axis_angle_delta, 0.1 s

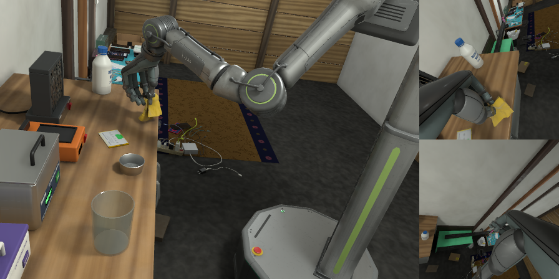R 673 -22 1756, 0 0 -100, 100 0 0, 114, tips 18 -13 147, 25 124 148, 5 125 149, -15 125 145, -33 123 122. L 609 426 877, -21 -2 -98, -96 21 20, 0, tips 17 -46 148, 24 -62 150, 4 -57 150, -15 -58 145, -33 -60 130. Camera -11 1275 1365, 36 -79 -50, -85 -49 17

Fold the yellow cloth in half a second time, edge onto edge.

right position: 0.0 0.0 0.0
left position: -0.8 -0.3 0.2; rotation: 0.07 0.33 0.94 10.6; thumb: 0.4 -2.8 -1.2; index: -0.1 1.7 -0.7; middle: 0.1 0.8 -0.4; ring: 0.0 -0.1 0.0; little: 0.0 -0.1 0.0
